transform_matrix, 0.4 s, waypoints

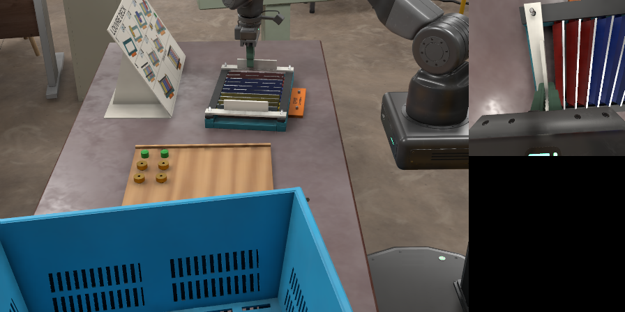R 510 -441 65, 0 0 -100, 13 99 0, 5. Base. Camera 516 1531 951, 2 -85 -53, -100 -1 -2
matrix: -0.992 0.126 0.002 0.510 0.126 0.992 0.003 -0.441 -0.001 0.003 -1.000 0.065; gripper: 0.005
base: 0.000 0.000 0.000

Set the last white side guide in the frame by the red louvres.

matrix: -0.992 0.126 0.001 0.511 0.126 0.992 0.001 -0.441 -0.001 0.001 -1.000 0.065; gripper: 0.016
